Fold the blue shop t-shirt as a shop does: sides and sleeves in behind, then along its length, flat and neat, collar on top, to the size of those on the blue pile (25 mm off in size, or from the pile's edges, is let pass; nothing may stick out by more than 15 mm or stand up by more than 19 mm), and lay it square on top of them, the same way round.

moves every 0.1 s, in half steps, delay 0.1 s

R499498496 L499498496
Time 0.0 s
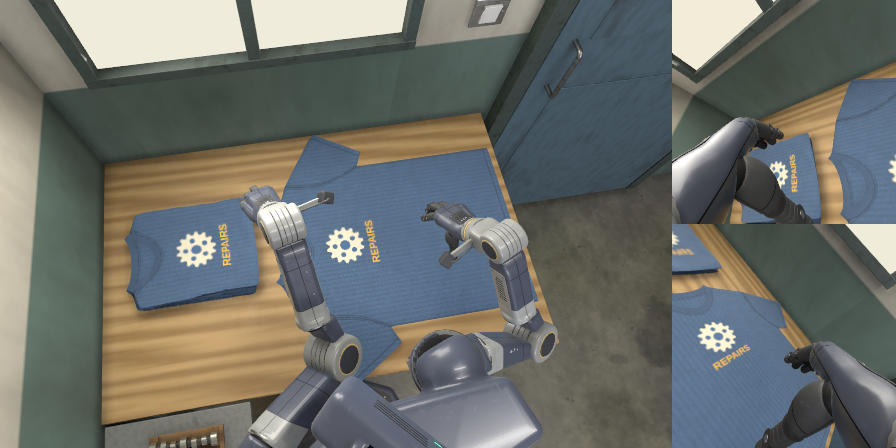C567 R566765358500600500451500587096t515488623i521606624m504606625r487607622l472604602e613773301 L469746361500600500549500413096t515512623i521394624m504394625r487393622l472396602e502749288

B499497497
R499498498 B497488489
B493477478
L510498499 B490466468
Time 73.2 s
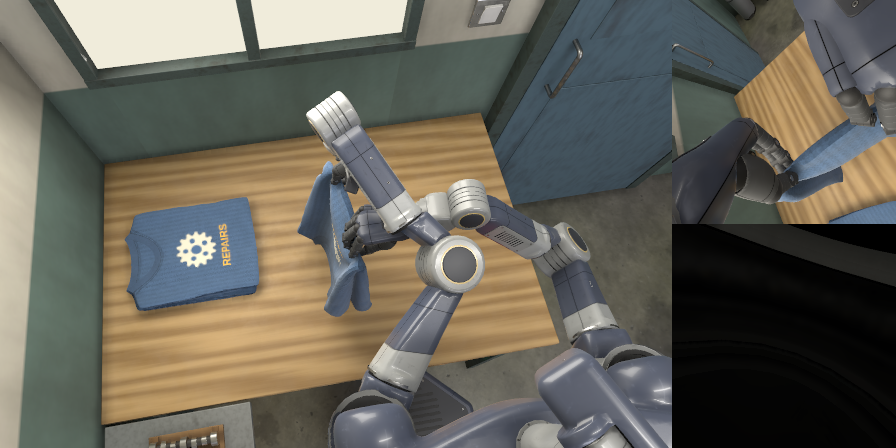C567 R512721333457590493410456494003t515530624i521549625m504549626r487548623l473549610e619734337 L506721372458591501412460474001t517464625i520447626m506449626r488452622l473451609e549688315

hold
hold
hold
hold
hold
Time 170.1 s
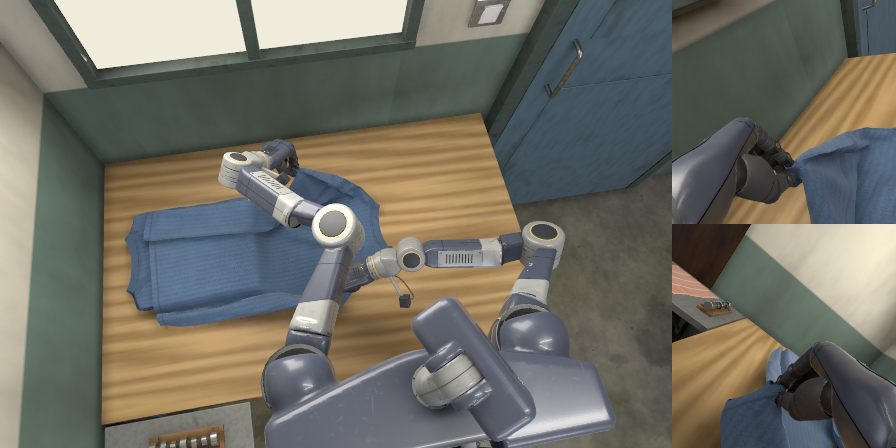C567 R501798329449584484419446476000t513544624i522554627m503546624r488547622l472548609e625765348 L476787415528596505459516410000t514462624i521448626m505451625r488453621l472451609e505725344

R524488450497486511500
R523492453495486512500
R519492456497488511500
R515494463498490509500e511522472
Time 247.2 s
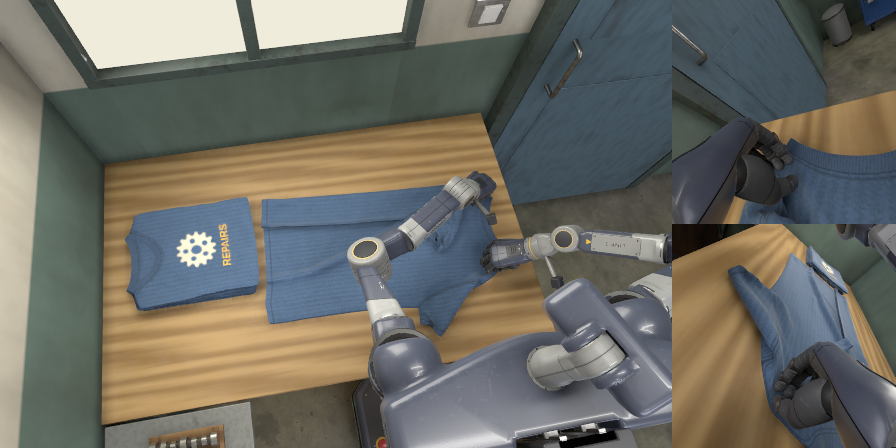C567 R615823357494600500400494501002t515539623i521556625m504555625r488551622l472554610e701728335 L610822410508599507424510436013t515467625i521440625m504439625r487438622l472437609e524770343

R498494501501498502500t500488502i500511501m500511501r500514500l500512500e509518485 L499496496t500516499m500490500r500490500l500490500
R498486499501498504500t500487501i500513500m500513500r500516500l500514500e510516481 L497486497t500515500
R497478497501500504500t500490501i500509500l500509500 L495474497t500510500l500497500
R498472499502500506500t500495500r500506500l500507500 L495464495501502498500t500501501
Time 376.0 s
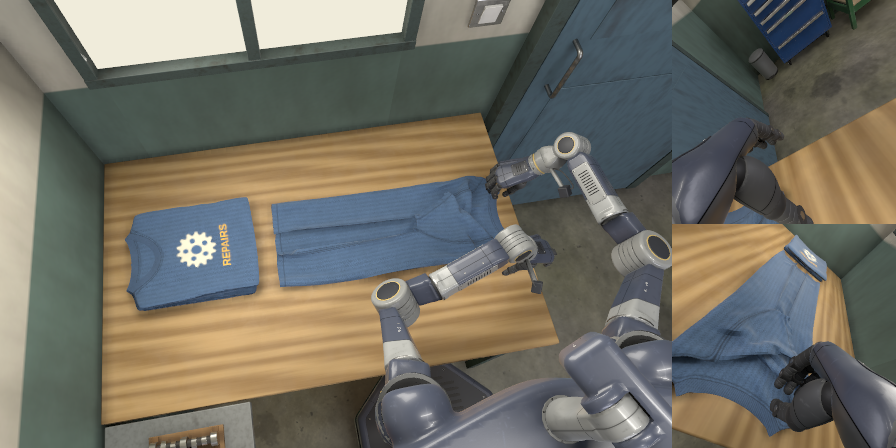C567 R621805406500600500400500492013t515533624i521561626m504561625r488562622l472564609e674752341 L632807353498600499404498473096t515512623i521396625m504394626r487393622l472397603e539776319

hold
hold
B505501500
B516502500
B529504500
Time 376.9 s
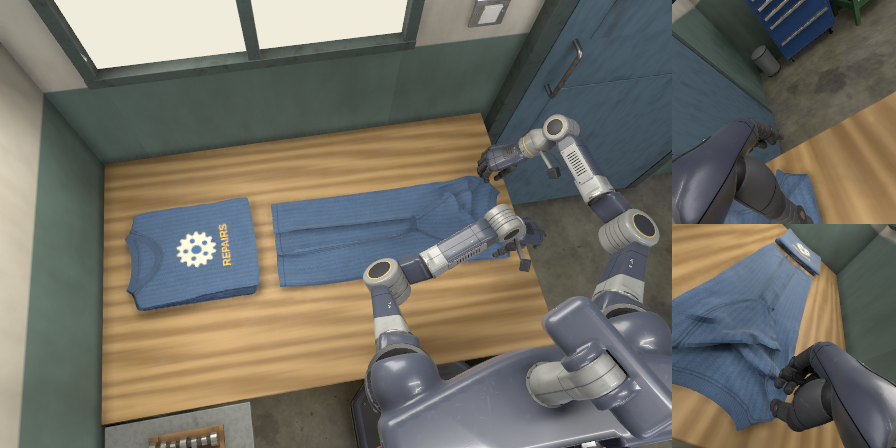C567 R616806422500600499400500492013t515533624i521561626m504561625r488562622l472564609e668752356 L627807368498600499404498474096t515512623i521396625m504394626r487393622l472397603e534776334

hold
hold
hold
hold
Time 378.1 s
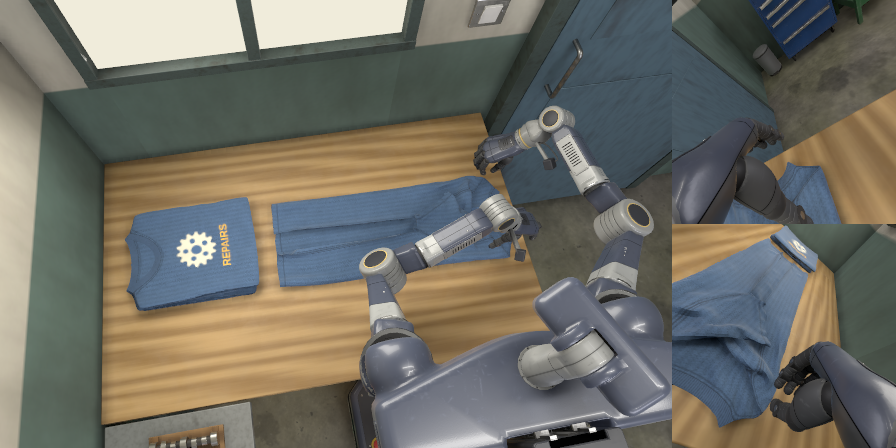C567 R615805426500600500400500492013t515533624i521561626m504561625r488562622l472564609e667752360 L625807372498600499404498474096t515512623i521396625m504394626r487393622l472397603e532776339

R499502496t500485500i500515500m500515500r500515500l500512500 L499502498m500511500r500511500l500510505
R499506496l500511500 L499504498t500489500m500511500r500511500l500512503
R499508496 L499508496t499491500i500506499m500511500r500511500l500511502
R499510498t500498500 L499510498t499491499i500509499m500512499r500511500l500506500
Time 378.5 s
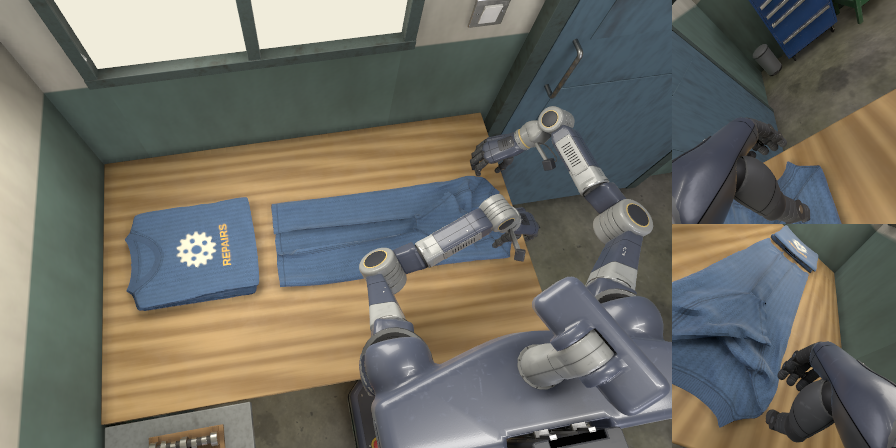C567 R615806426500600500400500492044t515518624i521576626m504577625r488577622l472578610e667752360 L625808372498600499404498474074t515498625i521409626m504409626r488408622l472413609e532777338

R499512498 L499510498t500491500i500509500m500512500r500512500l500504500
R499512496 L499510498t500491500i500509500m500505500r500505500l500503500
R499512496 L498512499501500498500t500497500i500505500m500504500r500505500l500503500
R499512496 L499512496t500497500i500504500
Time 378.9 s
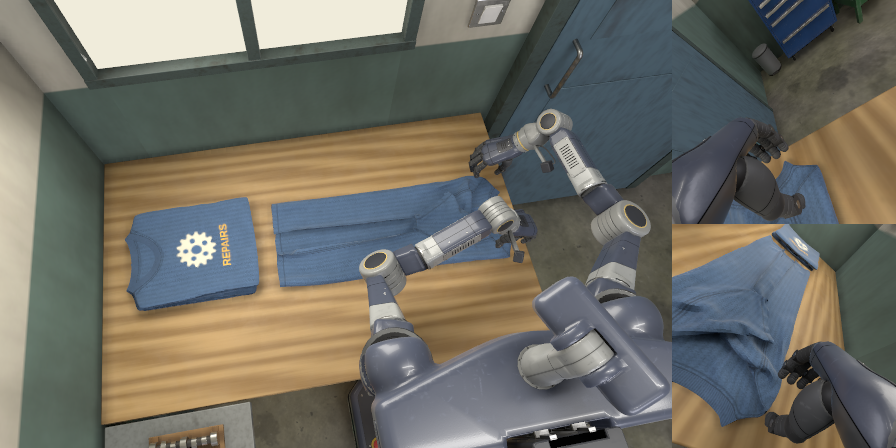C567 R615809425500600500400500492045t515516624i521577626m504577625r488578622l472580610e667754360 L626811372498600499404498474052t515487625i521420626m504421625r488420622l472419609e532778337

R497512497 L499510496t500497500
R499512498 L499510498t500493499i500504499m500502499
R499512498 L499512498t500498500i501500500m500501500
R499512496 L499512498i500499500
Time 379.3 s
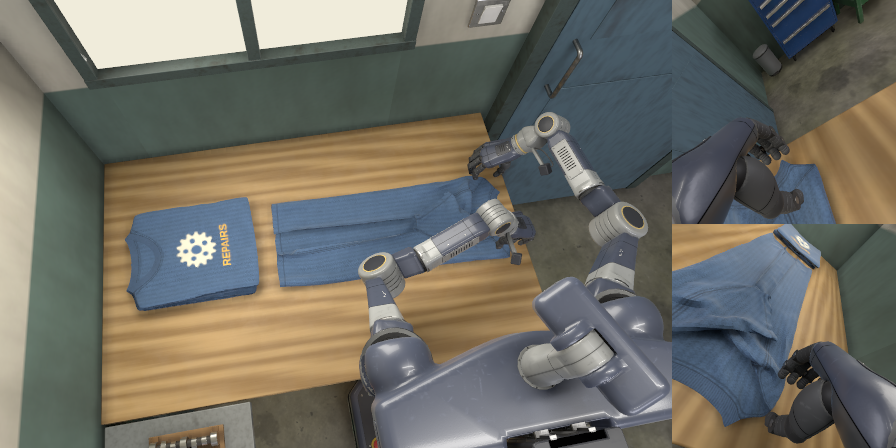C567 R615812425500600500400500492045t515516624i521577626m504577625r488578622l472580610e666755360 L626813372499600499404499474046t515484625i521423625m504423625r488422622l472420609e532779336

R499512496 L499510496
R499514498 L499510496
R499514498 L499512498
R499512496 L499512498
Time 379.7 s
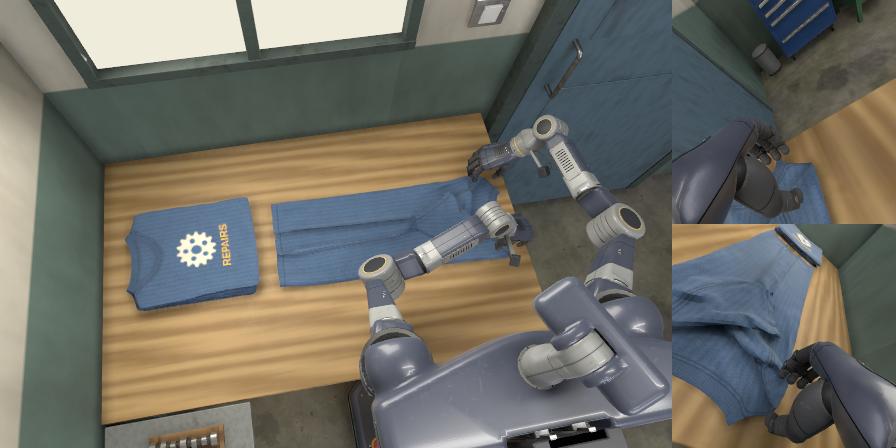C567 R615815425500600500400500492045t515516624i521577626m504577625r488578622l472580610e665757359 L626816372499600499404499474046t515484625i521423625m504423625r488422622l472420609e532780336

R499510496 L499510498
R499510498 L499508498501500498500
R499508498 L499508498
R497506497 L498506499
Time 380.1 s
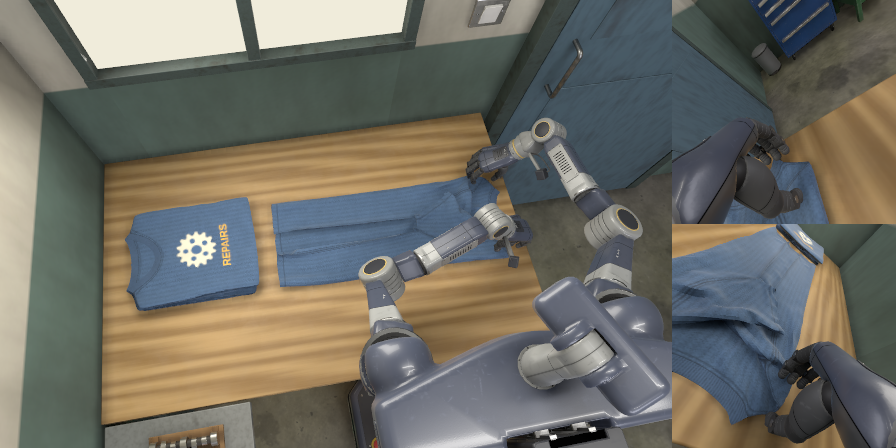C567 R616818425500600500400500492045t515516624i521577626m504577625r488578622l472580610e665758359 L626818372500600500404500474046t515484625i521423625m504423625r488422622l472420609e532781335

R497504497
L499500496
L499500496
R499498496
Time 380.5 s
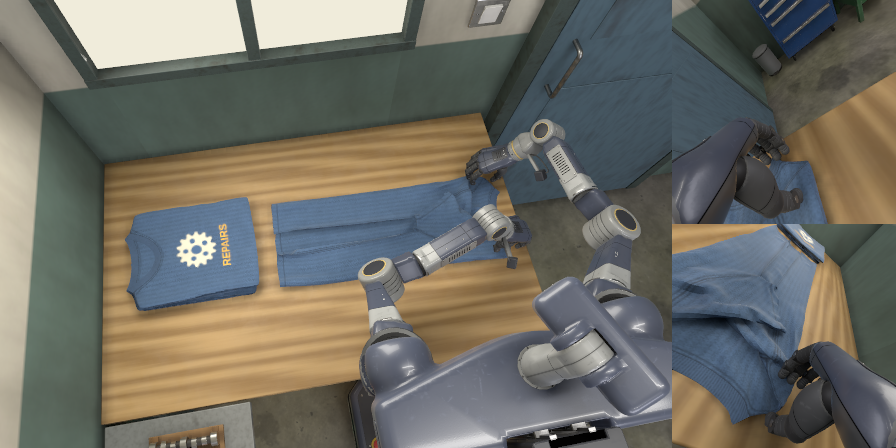C567 R615820425500600500400500492045t515516624i521577626m504577625r488578622l472580610e664759359 L626820372500600500404500474046t515484625i521423625m504423625r488422622l472420609e532782334

hold
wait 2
R499500498 L498502499
R499502498 L498506499
L499508498
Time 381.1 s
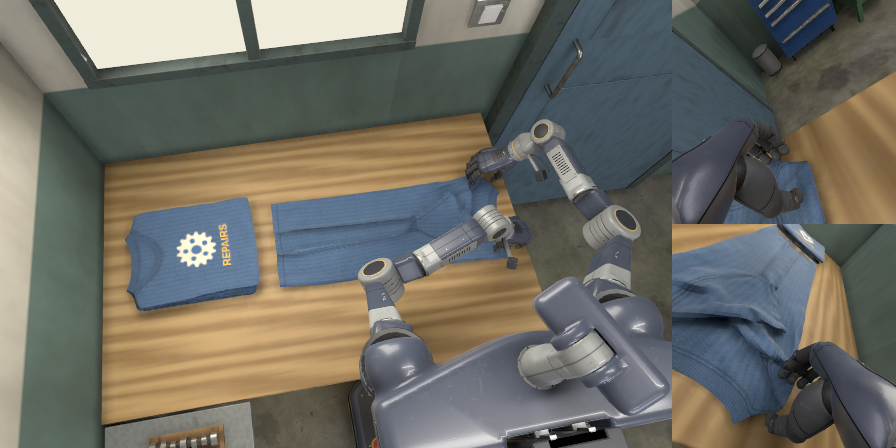C567 R616820425500600500400500492045t515516624i521577626m504577625r488578622l472580610e664759359 L626820372500600500404500474046t515484625i521423625m504423625r488422622l472420609e531782334

R497500497 L499508498
R499502496 L499506498
L499506498
R499500498 L499506498
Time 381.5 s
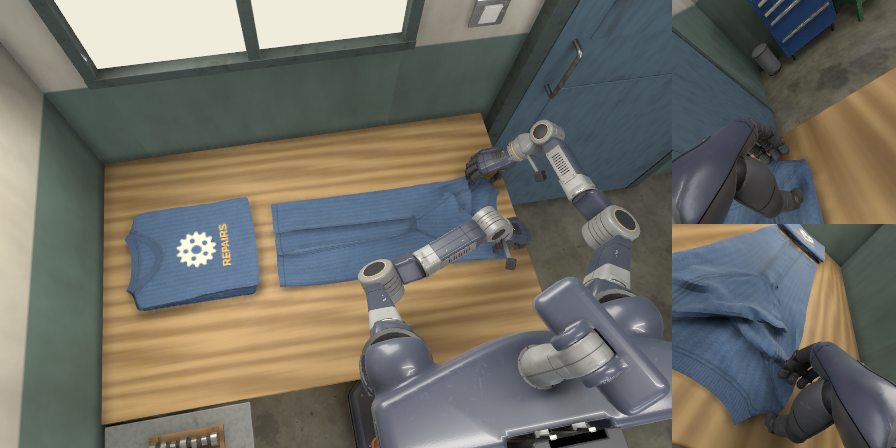C567 R615821425500600500400500492045t515516624i521577626m504577625r488578622l472580610e664759359 L626822372500600500404500474046t515484625i521423625m504423625r488422622l472420609e532783334

R498500499 L498506499
R498502499 L498508499
L498510499
R499500498 L497512497
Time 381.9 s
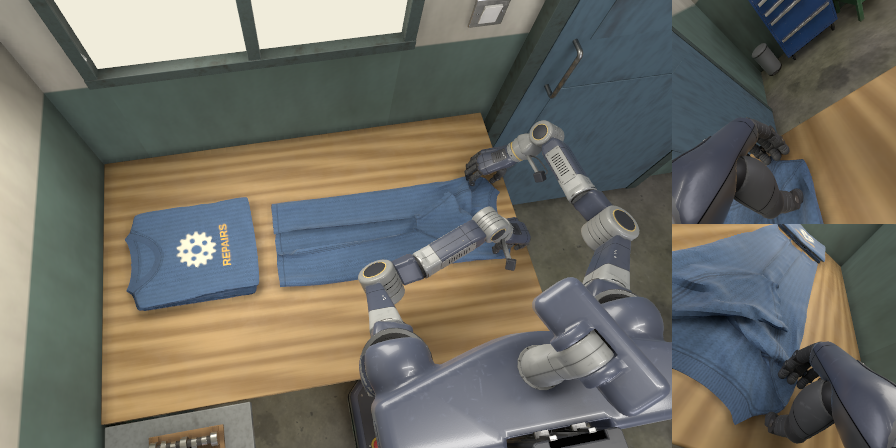C567 R615821425500600500400500492045t515516624i521577626m504577625r488578622l472580610e663759359 L626822372500600500404500474047t515484625i521423625m504423625r488422622l472420609e532783333

R499502498 L497510497t500499499
hold
Lt500499500
R499500498
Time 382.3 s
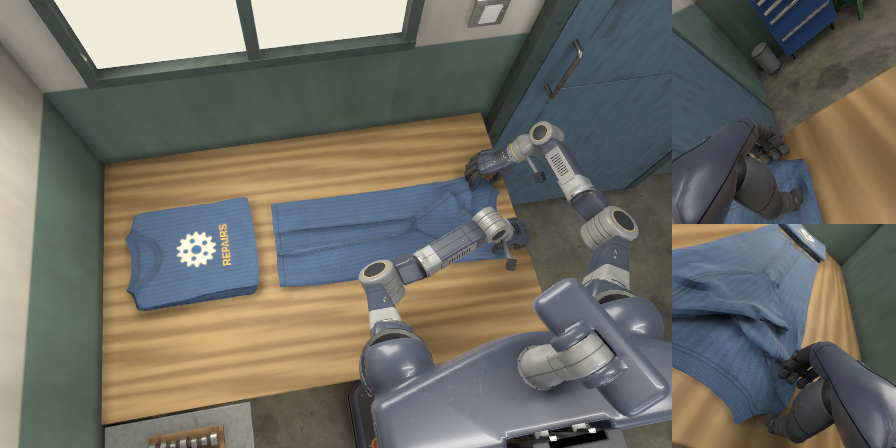C567 R615822425500600500400500492045t515516624i521577626m504577625r488578622l472580610e663760359 L626823372500600500404500474047t515484624i521423625m504423625r488422622l472420609e532783333

R499502498 Lt500498501
hold
L498508499
Lt501498500
Ri500501499
hold
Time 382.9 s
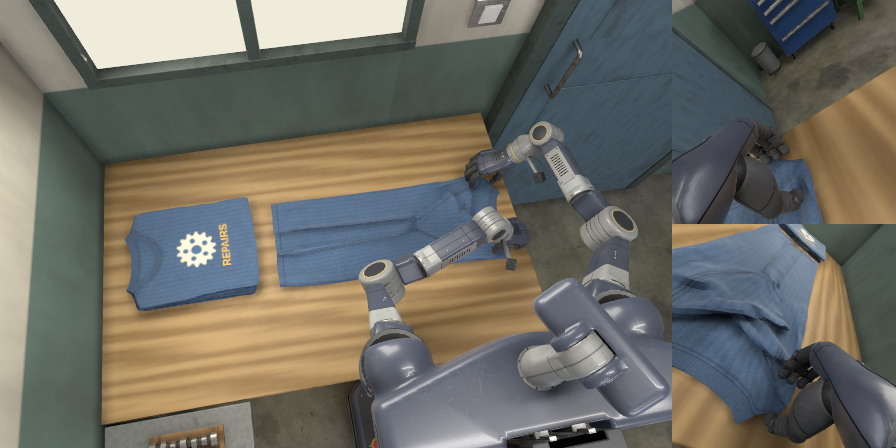C567 R615822425500600500400500492046t515516624i521577625m504577625r488578622l472580610e663760359 L626823372500600500404500474046t515484624i521423625m504423625r488422622l472420609e532782334

R499502498
hold
R498502499
Ri499500501
R499504498
Rm500501501 Lt500497500
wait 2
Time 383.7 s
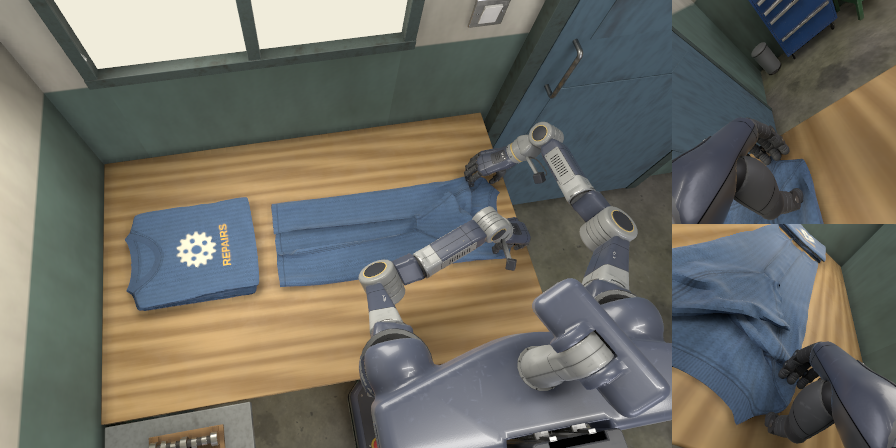C567 R615822425499600500400499492046t515516624i521577625m504577625r488578622l472580610e663760359 L626823372500600500404500474046t515484624i521423625m504423625r488422622l472420609e532782334

hold
Rt500505500i500495500m500495500r500495500l500497500 Lt500494500i500505500m500505500r500505500l500505500
R499502498 L497506497t500495500
Rt500505500i500495500m500495500r500494500l500496500 Li500505500m500505500r500505500l500505500
R502504499501500498500t500504500i500495500m500495500r500494500l500496500 L499508498t500495500i500505500m500505500r500506500l500505500
Rt500504500i500495500m500495500r500494500l500496500 L499506498i500505500m500505500r500506500l500505500
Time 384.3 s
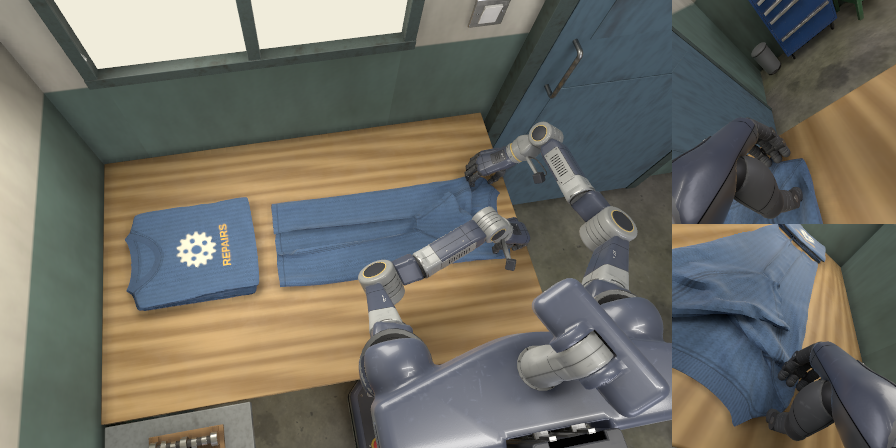C567 R615822425499600500400499492037t515521624i521574625m504573625r487573622l472577610e663760359 L626823372500600500404500474040t515482624i521427625m504428625r488427622l472425609e532783333

Rt500504500i500495500m500495500r500494500l500496500 L499506498t500499500i500505500m500505500r500506500l500505500
R501504498499500498500t500504500i500494500m500495500r500494500l500495500 Li500505500m500505500r500506500l500505500
Rt500504500i500494500m500494500r500494500 Li500505500m500505500r500506500l500505500
Rt500504500i500494500m500494500r500494500l500495500 Li500505500m500505500r500506500l500505500
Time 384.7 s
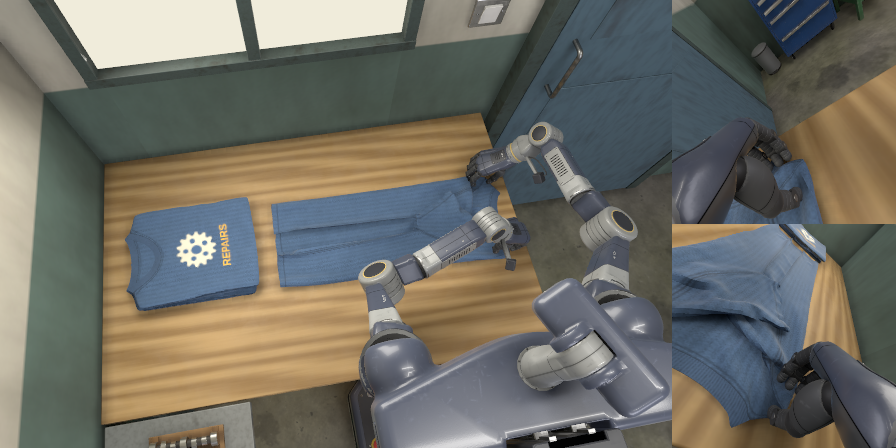C567 R615822425499600500400499491028t515525624i521570626m504567626r487566622l472571610e663760359 L626823372500600500404500474034t515482624i521434625m504434625r488434622l472431609e532783333

Rt500505500i500493500m500494500r500494500l500495500 Li500505500m500505500r500506500l500505500
Rt500505500i500493500m500494500r500494500l500494500 Li500505500m500505500r500506500l500506500
Rt500505500i500492500m500494500r500494499l500494500 Li500505500m500505500r500506500l500506500
Rt500505500i500492499m500494499r500494499l500494500 Li500506500m500506500r500506500l500506500
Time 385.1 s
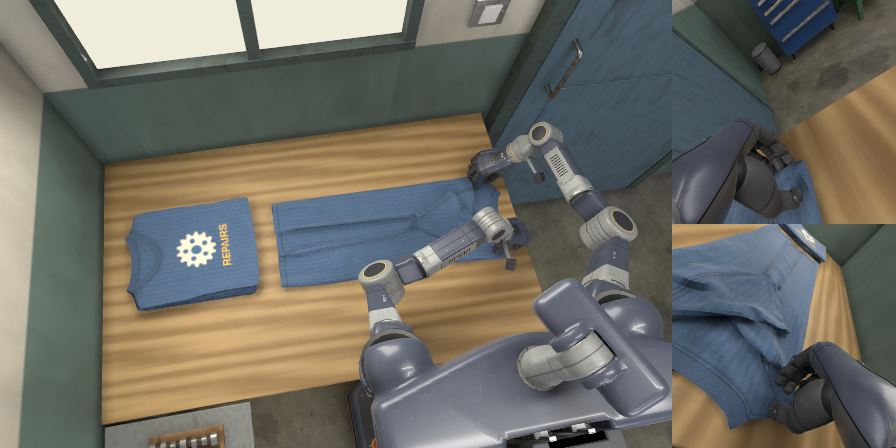C567 R615822425499600500400499491017t515530625i521564626m504561626r487558622l472565610e663760359 L626823372500600500404500474028t515483624i521440626m504440626r488442622l472438609e532783333

R504504499t499505500i500491499m500493499r500494500l500494500 Li500506500m500506500r500506499l501506500
Rt499506500i500491499m500494500r500495500l500494500 Li500506500m500506500r500506499l501506500
Rt500506500i500492499m500494500r500495500l500494500 L498508499t500499500i500506499m500506499r500506500l500506500
Rt500507500i500496499m500494500r500496500l501494500 Li500506499m500507499l500505500
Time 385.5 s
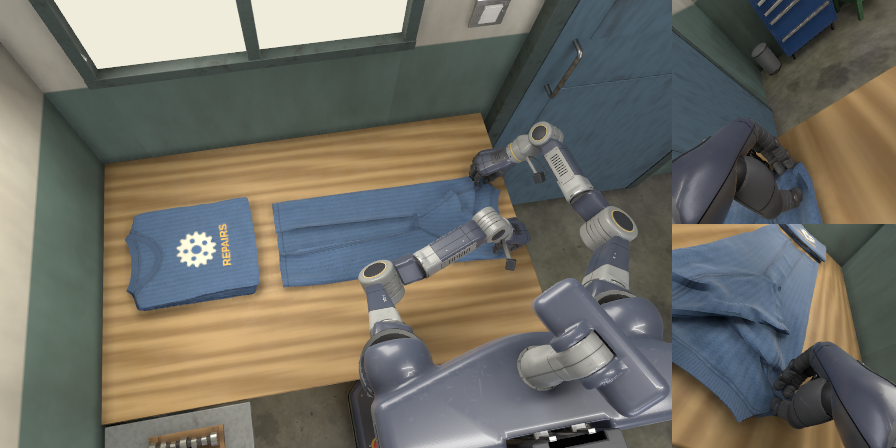C567 R615822425500600500400500491006t515535625i521557627m504554626r487551622l472557610e663760359 L626823372500600500404500474022t515483624i521446626m504446626r488449621l473446609e532783333

Rt500507499m500494499l501494499 Lt500490500i500503499m500502499r500502500
R501504498t500509499l500495499 Lt502475495i499510496m500505497
Rt501517494i499489496m501494496 Lt503461488i498517492m500509495
Rt503530486i499482493m501490494l500499500 L499508498t505459484i498519491m501511495
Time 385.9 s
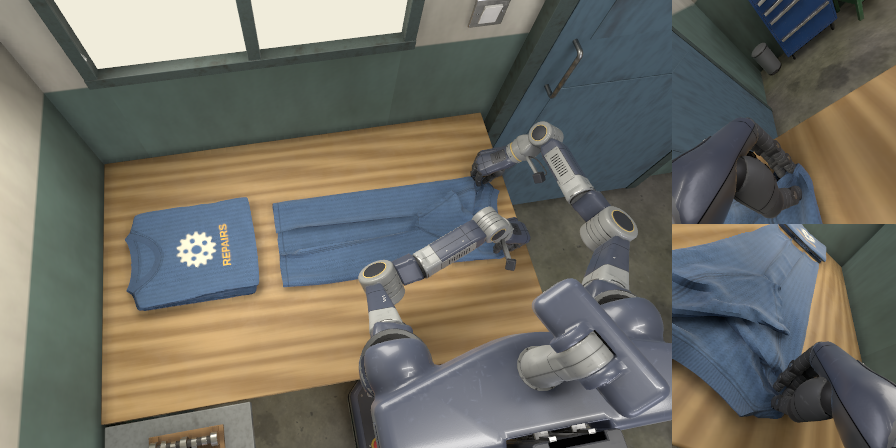C567 R615822425500600500400500491001t515538626i521556626m503551627r487547622l473550609e663760359 L626823372500600500404500474010t515477624i520453624m504451625r487453622l472451609e532783333

Rt506541477i498475489m502486492 Li498517491m501510496
Lt504466485
Lt504465485m500510495
Rt505538479
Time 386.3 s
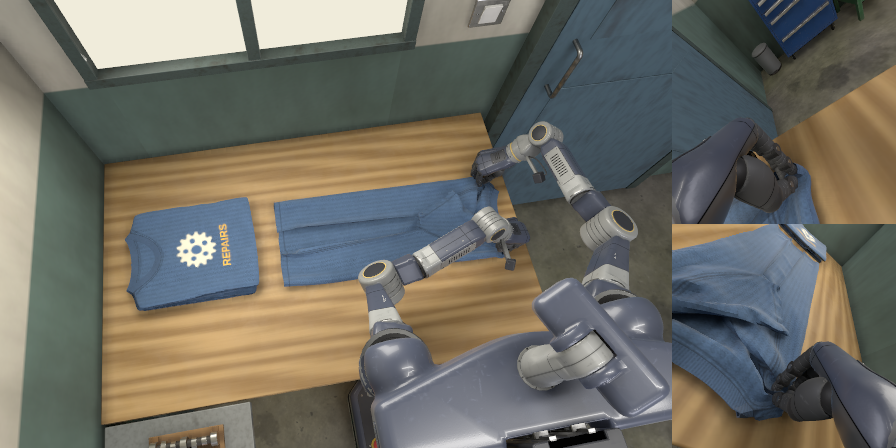C567 R615822425500600500400500491000t515542625i522553626m502548625r487547622l472549609e663760359 L626823372500600500404500474000t515468623i521456623m506454625r487453622l472451609e532783333

Lt504465484
L499504496t504465484
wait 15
L499502498
R501498498 L499498498
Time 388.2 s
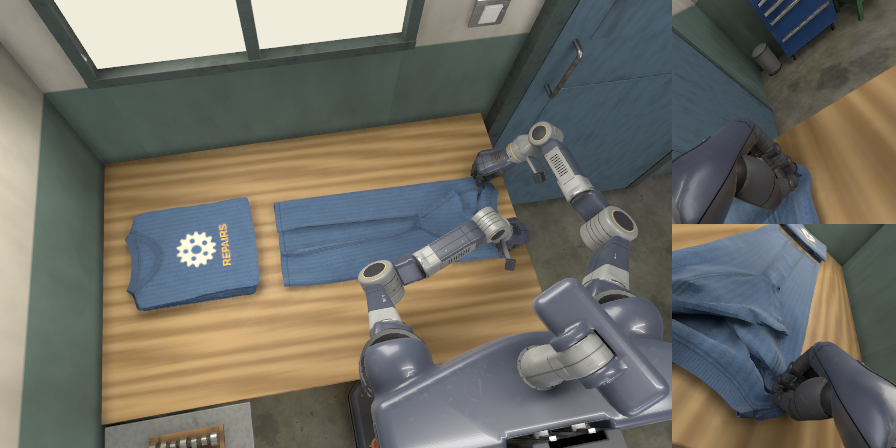C567 R615822425500600500400500491000t515542625i521554626m502549625r487547622l472549609e663760359 L626823372500600500404500474000t515467623i521455624m504454625r487453622l472451609e532783333

R499492498 L499492496
R499486498 L497486497
R499478498 L498478499
R497472497 L497472497
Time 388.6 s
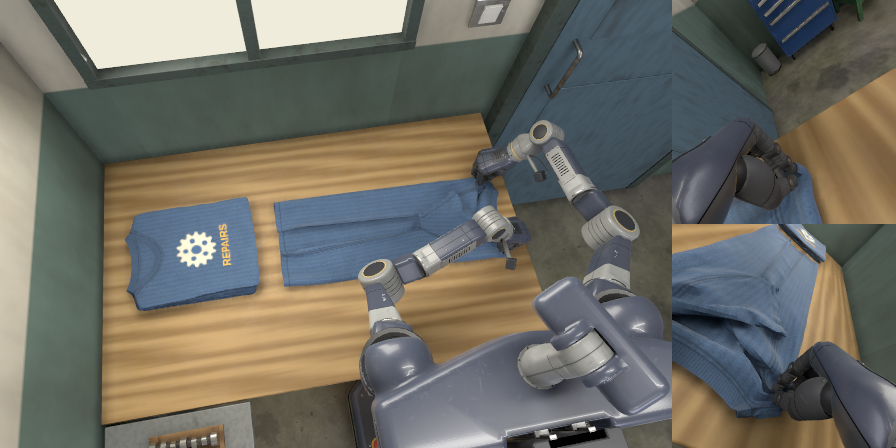C567 R615820425500600500400500491000t515542625i521554626m502549625r487547622l472549609e664759359 L626821372500600500404500474000t516467623i521454624m504454625r487453622l472451609e532783334

R495470495 L495470497
R495472497 L495472497
R493474498 L495474497
R493476498 L491476496
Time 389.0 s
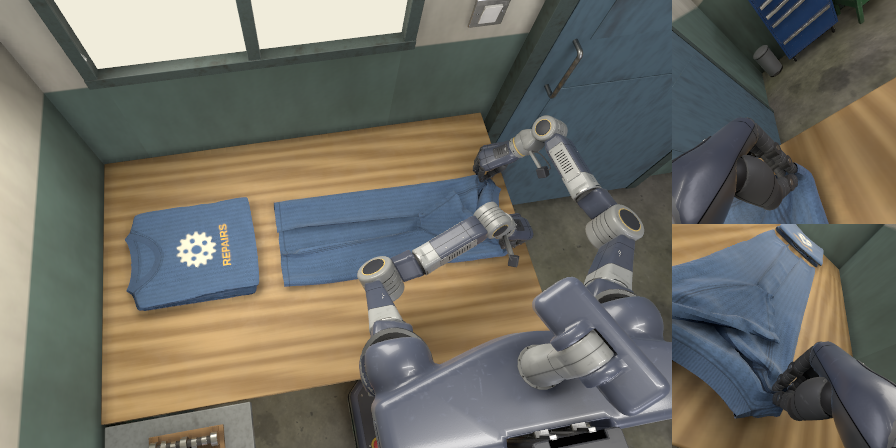C567 R614814425500600500400500491000t515542625i521554626m502549625r487547622l472549609e666757359 L625814372500600500404500474000t516467623i521454624m504454625r487453622l472451609e531781335

R489476497 L486476495
R484478496 L484476494500502500500
R482480494 L482478494
R478480493 L480480495
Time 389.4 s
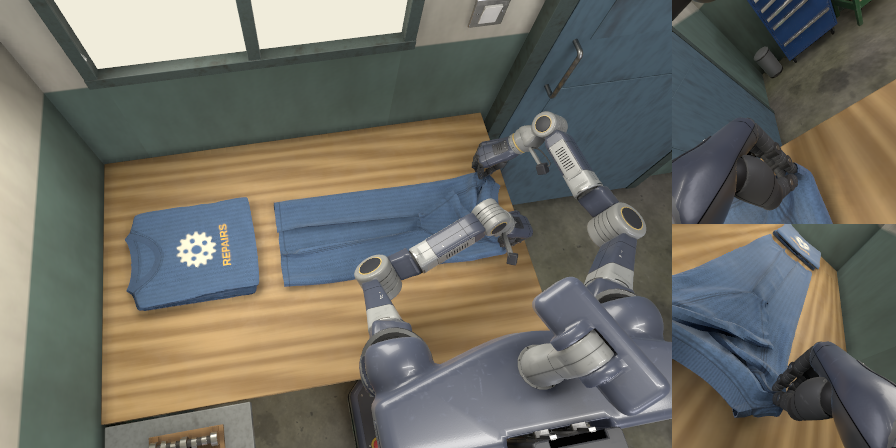C567 R612810425500600500400500492000t515542625i521554626m502548625r487547622l472549609e666756360 L623810371500600500403500474000t516467623i521454624m504454625r487453622l472451609e530780336

R476480494 L478480493
R476482494e494486508 L475482492
R476484494 L477484491
R480488495 L480488493499500502500
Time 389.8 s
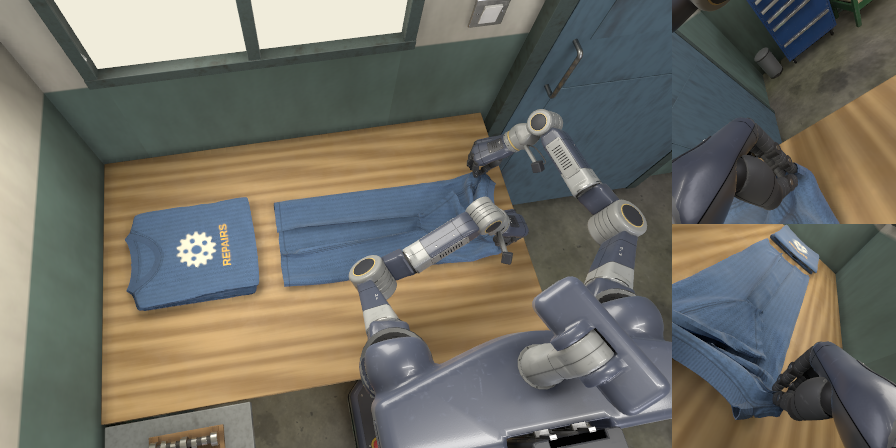C567 R607806424500600500400500491000t515542625i521554626m502548625r487547622l472549609e665754360 L618806370500600500403500474000t516467623i521454624m504454625r487453622l472451609e526780335

R486492495 L486492495
R491494498
L497498497
L497498497
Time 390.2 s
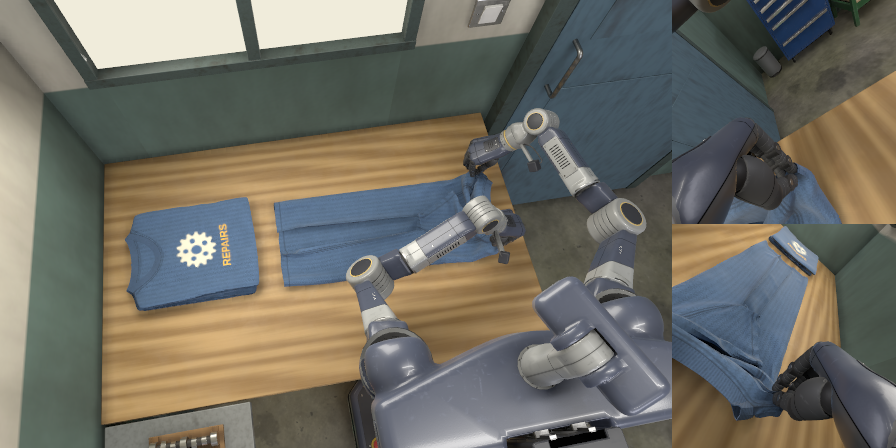C567 R605804424500600500400500491000t515542625i521554626m502548625r487547622l472549609e664753361 L616804370499600499403499474000t516467623i521454624m504454625r487453622l472451609e525780335

hold
hold
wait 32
R495498495 L495498497
R490498494 L489498497
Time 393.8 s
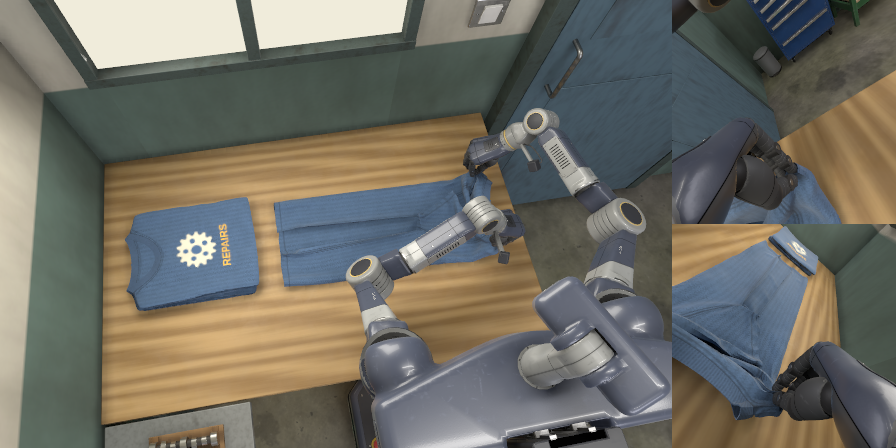C567 R605804424500600500400500491000t515542625i521554626m502549625r487547622l472549609e664753361 L615804370499600499403499474000t516467623i521454624m504454625r487453622l472451609e524781335

R482496494 L480496495
R473496492 L473496492
R465496493 L467496492
R459494492 L461496492e470508489
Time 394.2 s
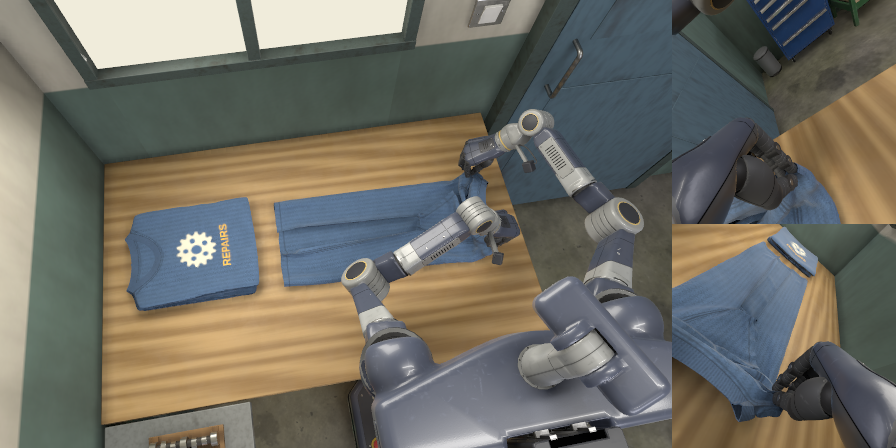C567 R599804423500600500400500491000t515542625i521554626m502549625r487547622l472549609e662753362 L610804369499600499403499474000t516467623i521454624m504454625r487453622l472451609e521782333

R456494491 L458494490e468508488
R458494490 L456496491e471510485
R458494490 L458496490e473510482
R458494490 L458494490e473510482
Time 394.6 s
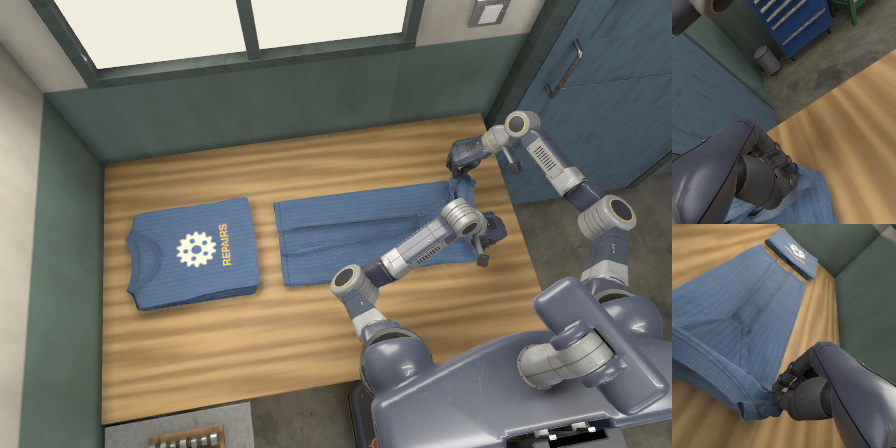C567 R591803421500600500400500491000t515542625i521554626m502549625r487547622l472549609e660753363 L602803368500600500403500474000t516467623i521454624m504454625r487453622l472451609e516784330

R458494490 L458494490500500500500
R458494490 L458496490
R458494490 L459494492
R460494490e478492510 L459494492
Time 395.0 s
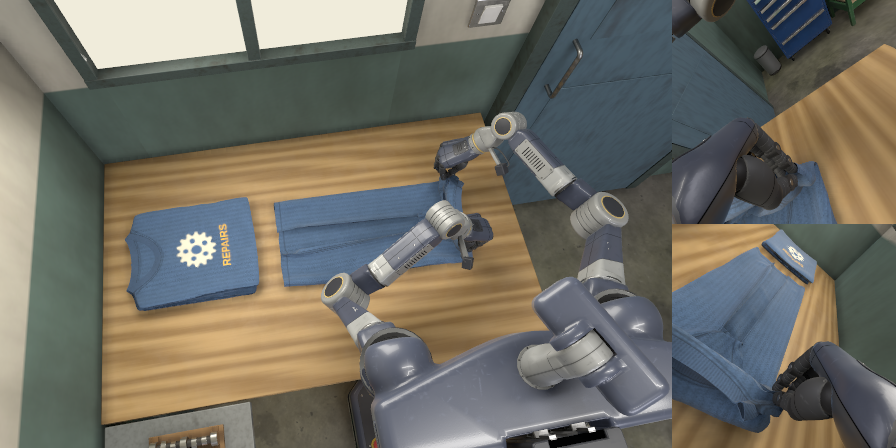C567 R582802420500600500400500491000t515542625i521554626m502549625r487547622l472549609e655753365 L593802366500600500403500474000t516467623i521454624m504454625r487453622l472451609e510786326

R465494491 L463496493
R471496493 L471496493
R480498495 L481498492
R489498497 L488498495
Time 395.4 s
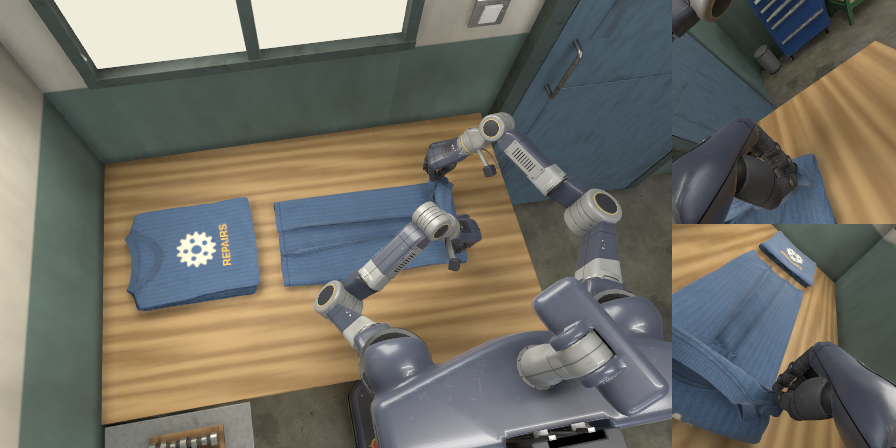C567 R575802418500600500400500491000t515542625i521554626m502549625r487547622l472549609e651752366 L586801365500600500403500474000t516467623i521454624m504454625r487453622l472451609e506788322

R495498497
hold
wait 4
L500500500
hold
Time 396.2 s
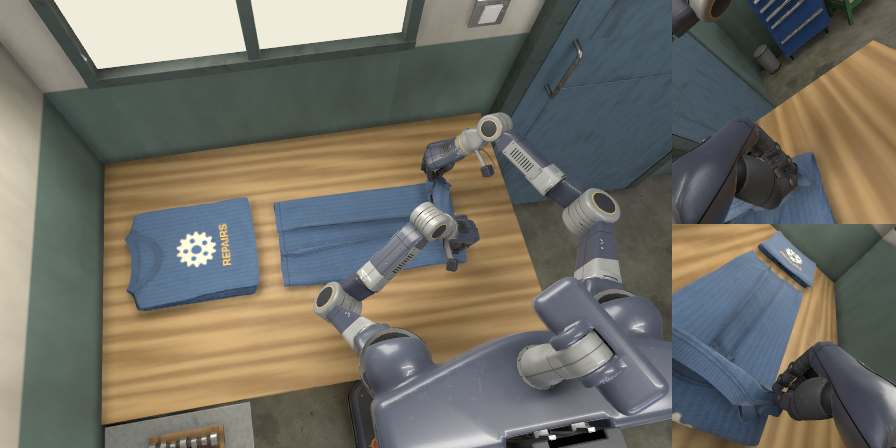C567 R574801418500600500400500491000t515542625i521554626m502549625r487547622l472549609e651752367 L585801364500600499403500475000t516467623i521454624m504454625r487453622l472451609e506788321

hold
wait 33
B500501500
B500508500
B501520500
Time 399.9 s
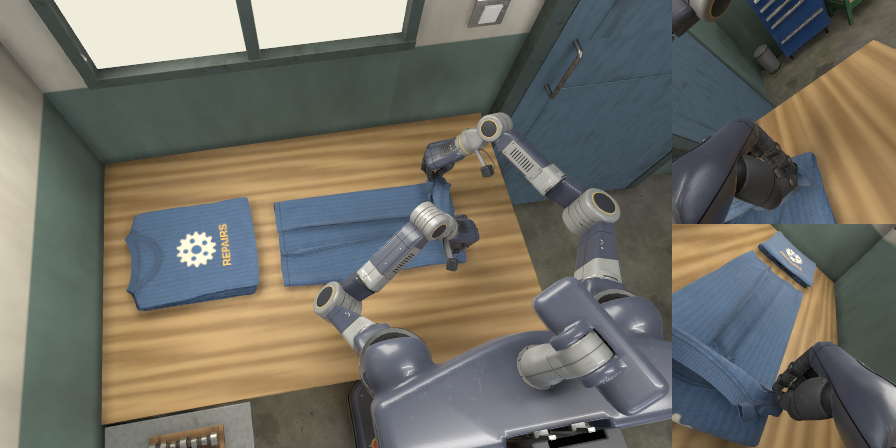C567 R574801418500600500400500491000t515542625i521554626m502548625r487547622l472549609e650752366 L585801365500600499403500474000t516467623i521454624m504454625r487453622l472451609e505788321

B501532500
B501543500
L493498496 B501553501
B501559501
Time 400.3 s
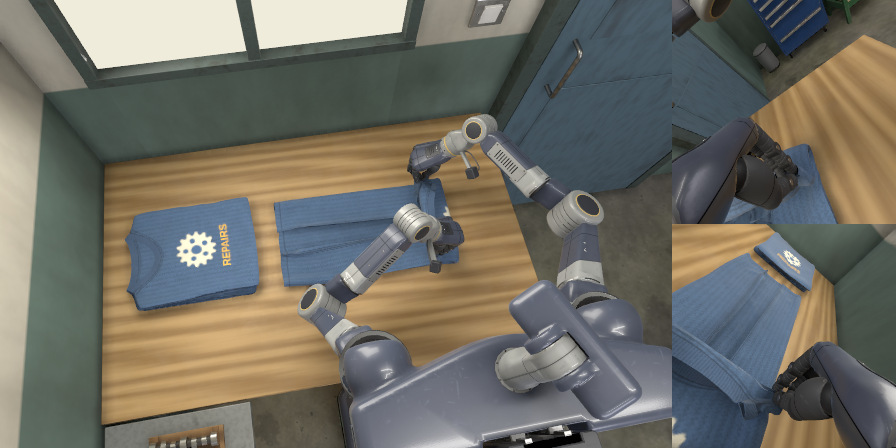C567 R558802416500600500400500491000t515542625i521554626m502548625r487547622l472549609e631752364 L569801362500600499403499474000t516467623i521454624m504454625r487453622l472451609e486789318

B502562500
B502562500
B501559500
B501553500
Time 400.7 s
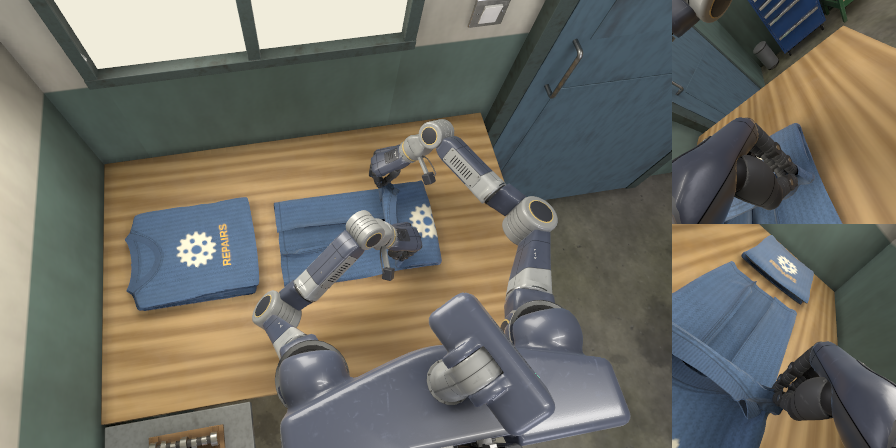C567 R534801412500600500400500491000t515542625i521554626m502548625r487547622l472549609e611752361 L545801359500600500403500474000t516466623i521454624m504454625r487453622l472451609e466788315

Lt504466483 B501544500
B501534501
B501522501
B501510500
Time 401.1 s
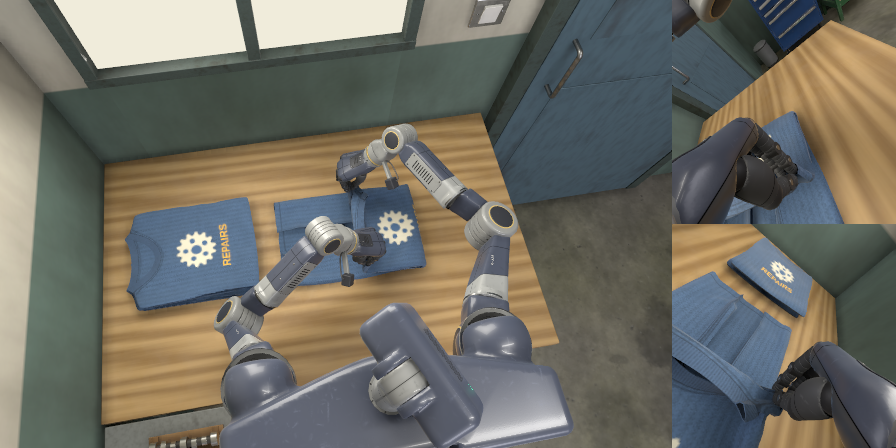C567 R512801409501600500400501491000t515542625i521554626m502548625r487547622l472549609e589752357 L523801355500600500403500474000t516466623i521454624m504454625r487453622l472451609e444788312

hold
hold
hold
hold
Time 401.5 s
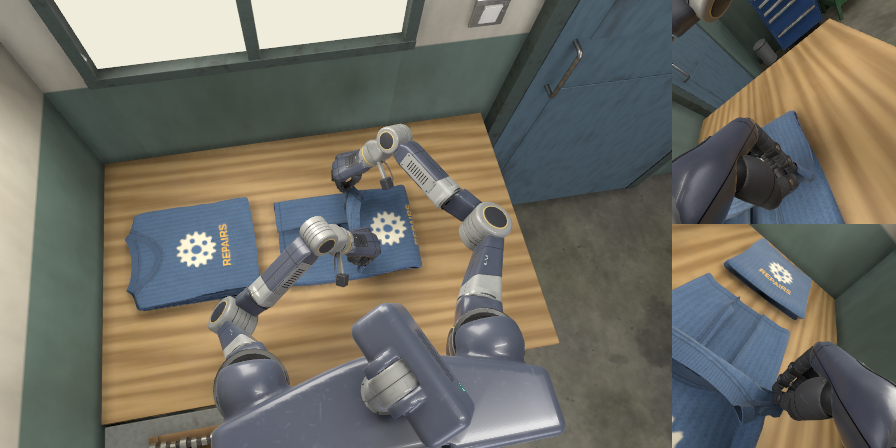C567 R512802409500600500400500491000t515542625i521554626m502548625r487547622l472549609e589752357 L523801355500600499403499474000t516466623i521454624m504454625r487453622l472451609e444788312

R495498497
hold
hold
hold
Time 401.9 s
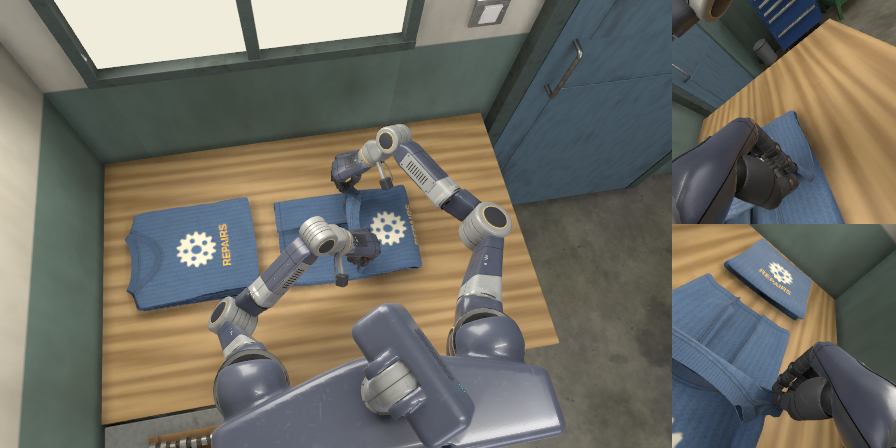C567 R512801409500600500400500491000t515542625i521554626m502548625r487547622l472549609e588752358 L522801355500600499403500474000t516466623i521454624m504454625r487453622l472451609e444788312

hold
hold
hold
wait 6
B500503500
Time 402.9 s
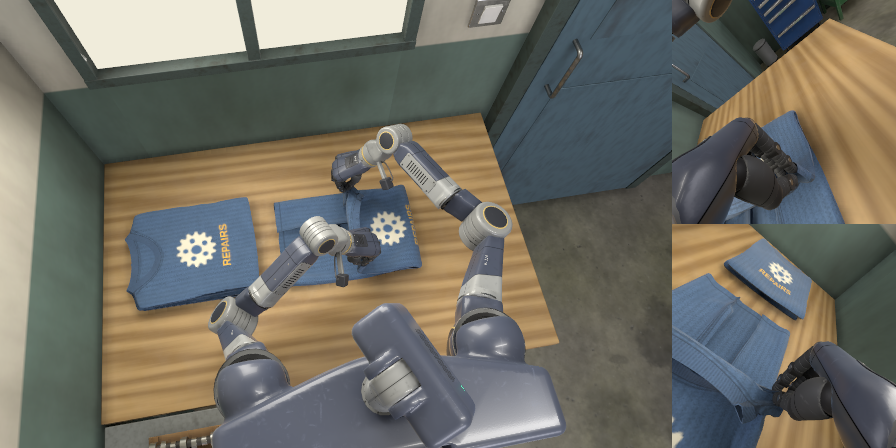C567 R512801409500600500400500491000t515542625i521554626m502548625r487547622l472549609e588752357 L523801355500600499403500474000t516466623i521454624m504454625r487453622l472451609e444788312

B500513500
B500528500
B500542499
B501550499
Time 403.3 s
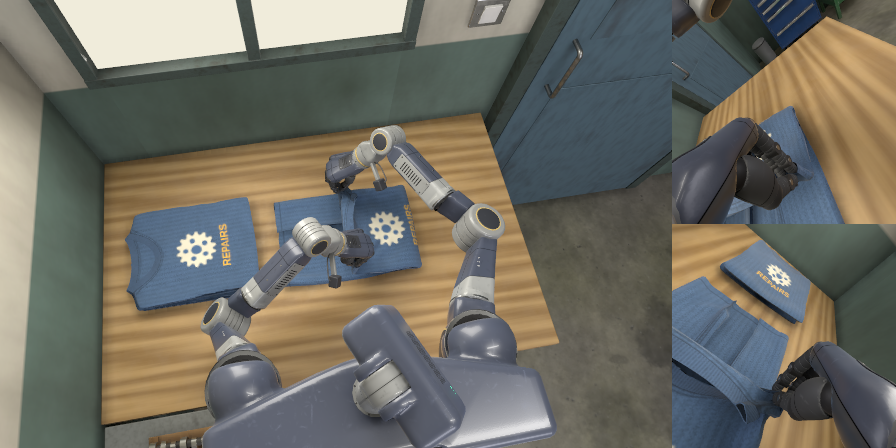C567 R505802408500600500400500491000t515542625i521554626m502548625r487547622l472549609e583752356 L516801354499600499403499474000t516466623i521454624m504454625r487453622l472451609e438789311

B501550500
B500543500
B500531499
B500514499
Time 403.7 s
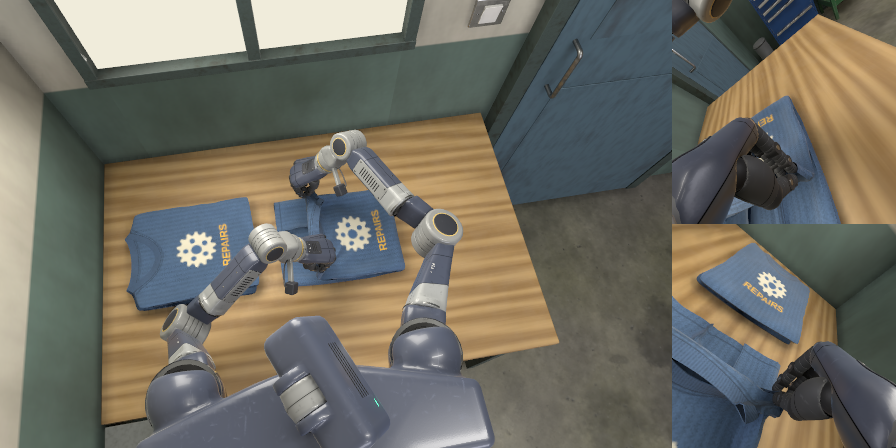C567 R483801404501600500400501491000t515542625i521554626m502548625r487547622l472549609e562752353 L493801350500600499403500474000t516466623i521454624m504454625r487453622l472451609e417789307

hold
hold
hold
hold
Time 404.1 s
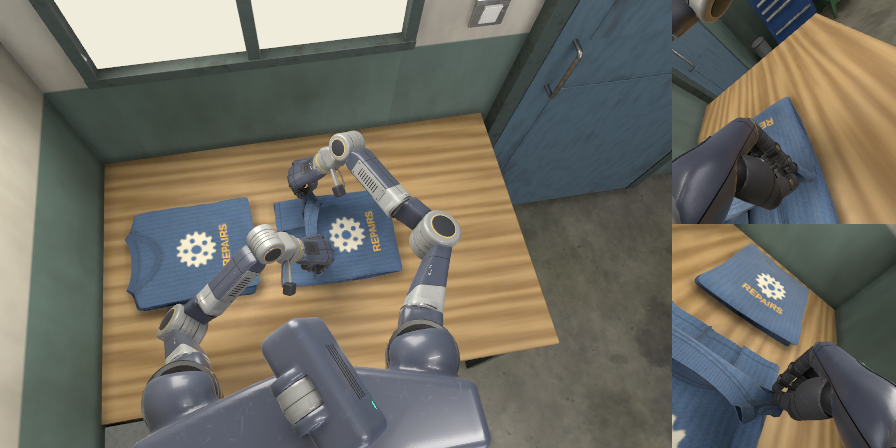C567 R483802404500600500400500492000t515542625i521554626m502548625r487547622l472549609e559752352 L494801350499600499403499475000t516466623i521454624m504454625r487453622l472451609e414788307

hold
hold
hold
hold
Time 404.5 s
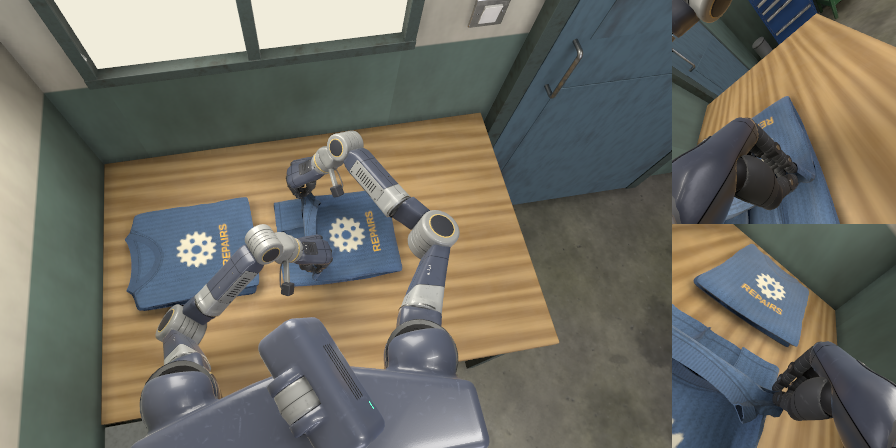C567 R482801404500600500400500491000t515542625i521554626m502548625r487547622l472549609e559752352 L493801350500600499403500475000t516466623i521454624m504454625r487453622l472451609e414788307

hold
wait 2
R497500497 L498500499
R495502497 L495502497
R489504497 L491504496
